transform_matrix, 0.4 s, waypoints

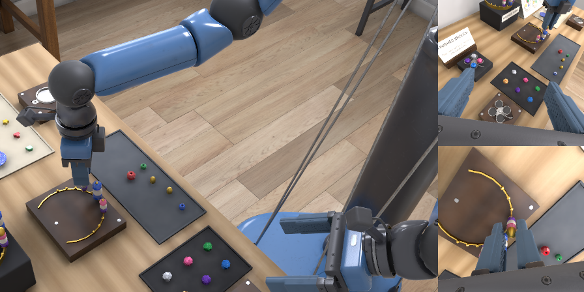R 650 -195 74, -1 0 -100, -46 -89 0, 18. L 492 190 222, 57 -63 -53, -74 -67 0, 94. Base. Camera 858 444 861, -44 -54 -72, -84 53 12
right matrix: 0.890 -0.457 -0.005 0.650 -0.457 -0.890 0.000 -0.195 -0.005 0.002 -1.000 0.074; gripper: 0.018
left matrix: 0.357 -0.739 0.571 0.492 -0.386 -0.674 -0.630 0.190 0.850 0.005 -0.526 0.222; gripper: 0.094
base: 0.000 0.000 0.000

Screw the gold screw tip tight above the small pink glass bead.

right matrix: 0.986 -0.167 0.000 0.649 -0.167 -0.986 -0.001 -0.194 0.001 0.001 -1.000 0.074; gripper: 0.007
left matrix: 0.357 -0.739 0.571 0.492 -0.386 -0.674 -0.630 0.190 0.850 0.004 -0.526 0.222
